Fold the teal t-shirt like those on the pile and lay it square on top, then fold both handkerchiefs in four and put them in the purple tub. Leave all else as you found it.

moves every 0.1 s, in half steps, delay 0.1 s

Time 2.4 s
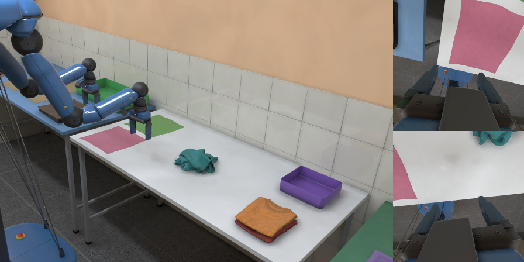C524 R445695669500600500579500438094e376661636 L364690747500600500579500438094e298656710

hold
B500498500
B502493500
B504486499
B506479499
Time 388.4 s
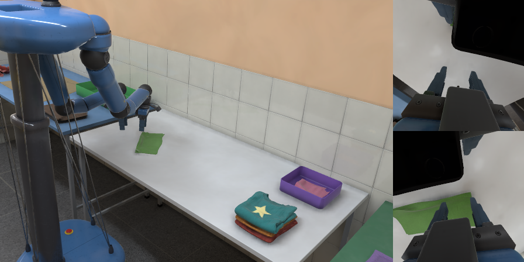C524 R433726762493600501503500600056e417666684 L405726762507600500498500400056e338680715

R500500500
hold
B500499500
B500492500
B499480500
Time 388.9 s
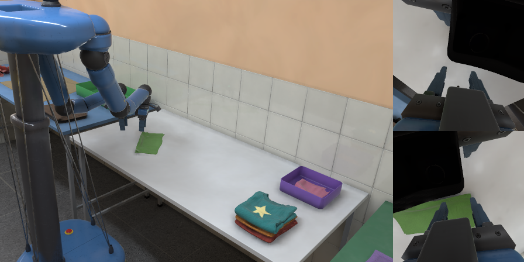C524 R432726762493600500501500600056e417666684 L405726762507600500499500400056e338680715

B499466501
B499456501
B499450501
B498449501
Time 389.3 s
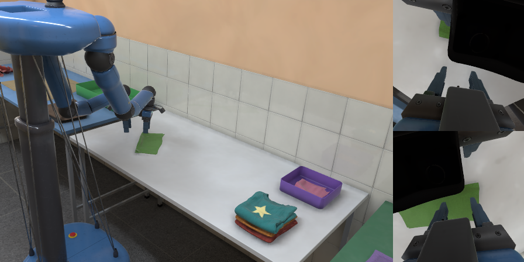C524 R441726754494600500501500600056e427666676 L414726754507600500499500400056e348680706

B499453501
B499462501
B499474500
B499488500
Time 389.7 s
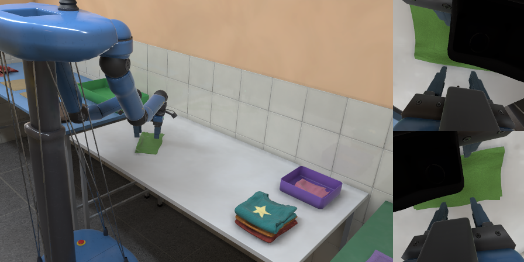C524 R458726739493600501501499600056e442666662 L431726739507600501499501400056e363680692

hold
hold
hold
hold
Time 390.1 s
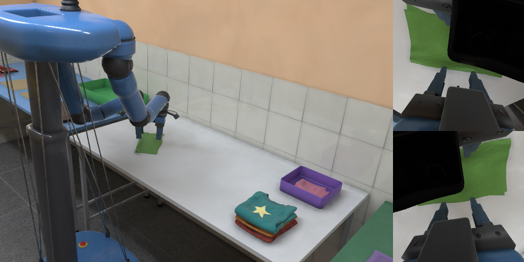C524 R460726738493600501501499600056e445666660 L433726738507600500499500400056e365680690

hold
hold
hold
hold
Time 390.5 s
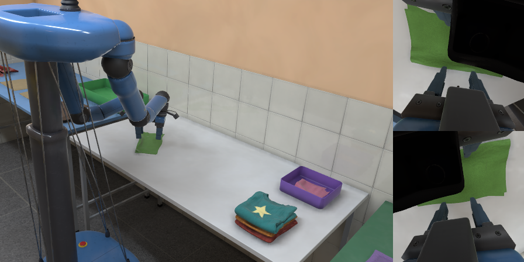C524 R460726738493600501501499600056e444666660 L433726738507600500499500400056e365680690

hold
R496510501 L501510501
R493520501 L506520500499500499500
R492524500499500499500 L507524502
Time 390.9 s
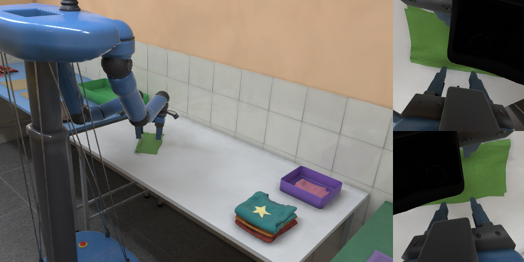C524 R459727738493600500501500600056e444666660 L433727738507600500499500400056e366680690

R493524501 L506524503500500497500
R494524503 L501524501
R496522501 L500524500
R499518499 L503520500
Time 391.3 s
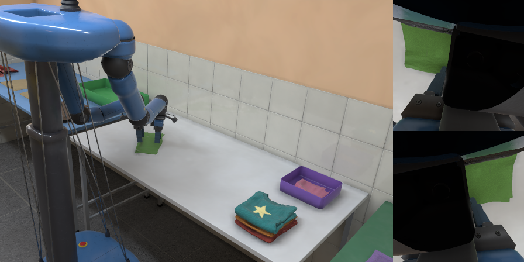C524 R458733738494600500501500600056e444665661 L434733738508600500499500400056e365680690

R499514499 L501514499
hold
R500502500
L500500500
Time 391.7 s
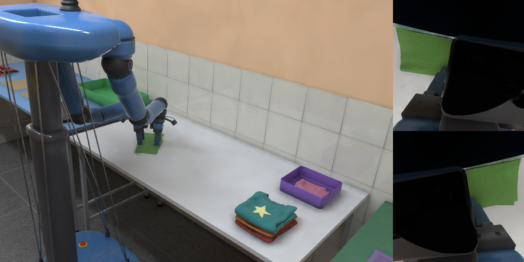C524 R457736738494600500501500600056e444665661 L434736738509600500499500400056e365680690

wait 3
R500502500 L500502500
R500504500 L500504500
R500504500
L500506500
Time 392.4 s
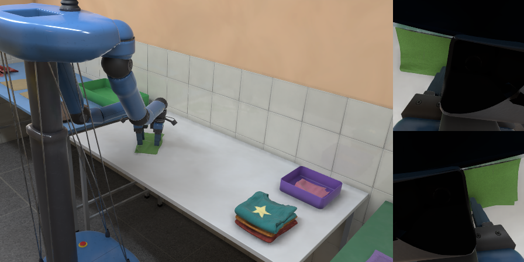C524 R457736738494600500501500600055e444665661 L434736738509600500499500400056e366680690

R499506499
R499506499500500500495 L500506500500500500494
L499506499
R497508500500500500490 L497506500500500500490
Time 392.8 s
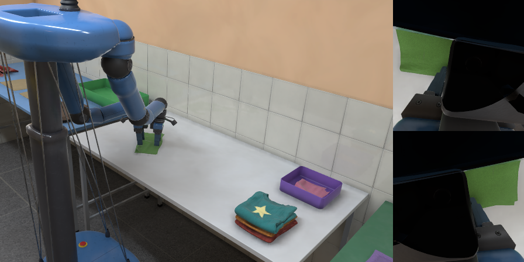C524 R457736738494600500501500600055e444665661 L434736738509600500499500400056e366680690

L497506500
R496506498499500501490 L497506500500500500494
R496506498499500501494 L496506501
R497506500500500500492 L496508501500500500494
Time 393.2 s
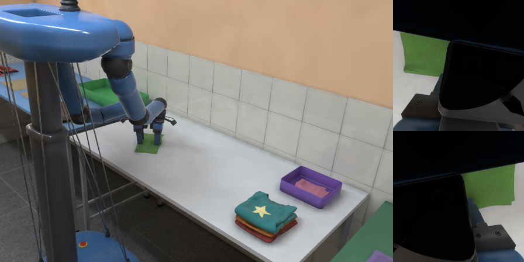C524 R457736738495600500501500600042e443665661 L434736738509600500499500400040e365680690

R496506498 L494508500
R496506498499500501495 L494508500500500500495
hold
R497506500500500500494 L496506501500500503494
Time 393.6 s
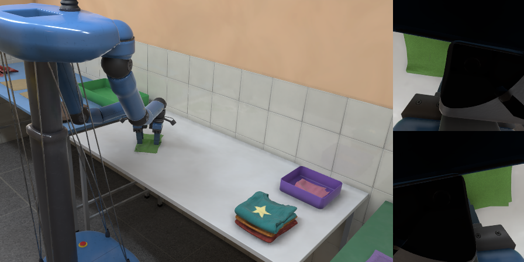C524 R456736738495600500501500600029e443665661 L433736738509600500499500400029e365680690

R496506498 L494508500
R496506498499500501495 L497508500500500500495
R496506498 L496508501
R496508498499500501494 L496508501500500500494
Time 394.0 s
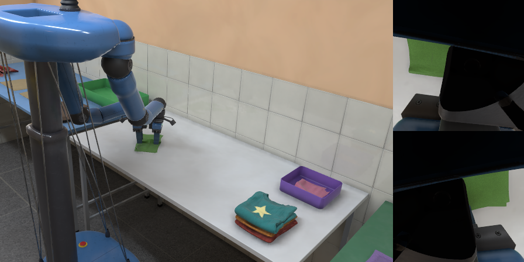C524 R456737738495600500501500600019e443665661 L433736738508600500499500400018e365680690

L494506500
R496506498500500500493 L494508500500500500494
R496508498500500500493 L496508501500500500494
R496508498499500501495
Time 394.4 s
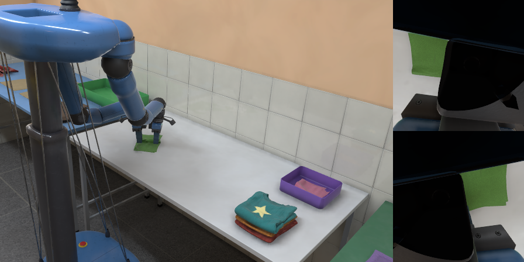C524 R455736738495600500501500600010e443665661 L432736738509600500499500400005e364680689

R496508498499500501495 L497508500
R499506499499500501495
hold
L497506500
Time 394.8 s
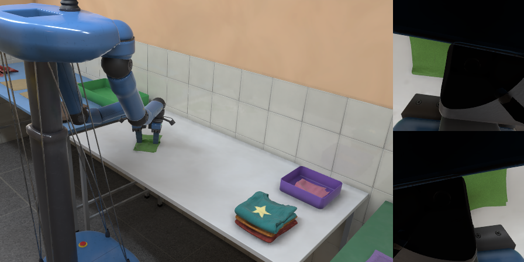C524 R455736738495600500501500600010e443665661 L432736738509600500499500400005e364681689

R499508499
L497508500
R499506499
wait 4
R499504499 L497504500
R499502499 L497502500
L497502500500500500495
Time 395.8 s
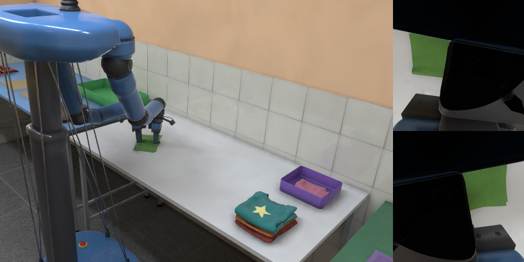C524 R455736738495600500501500600010e443665661 L432736738509600500499500400005e364681689

hold
hold
hold
hold
